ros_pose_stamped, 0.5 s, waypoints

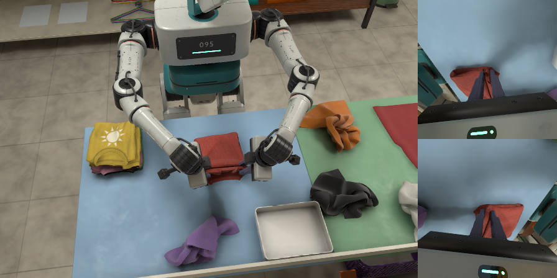R 524 -52 38, -38 24 -89, -93 -10 36, 18. L 524 75 36, -38 -24 -90, 93 -10 -36, 18. Base. Camera 1194 -113 1115, -60 7 -80, 12 99 -1
right_pose: {position: {x: 0.5236, y: -0.0518, z: 0.0380}, orientation: {x: 0.706, y: -0.670, z: -0.226, w: 0.042}}
right_gripper: {position: 0.0177}
left_pose: {position: {x: 0.5236, y: 0.0747, z: 0.0356}, orientation: {x: -0.705, y: -0.671, z: 0.225, w: 0.043}}
left_gripper: {position: 0.0178}
base: {forward: 0.0000, left: 0.0000, turn_left: 0.000}

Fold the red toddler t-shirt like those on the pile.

right_pose: {position: {x: 0.5659, y: -0.0526, z: 0.0521}, orientation: {x: 0.707, y: -0.688, z: -0.162, w: -0.022}}
left_pose: {position: {x: 0.5670, y: 0.0749, z: 0.0498}, orientation: {x: -0.706, y: -0.688, z: 0.164, w: -0.022}}
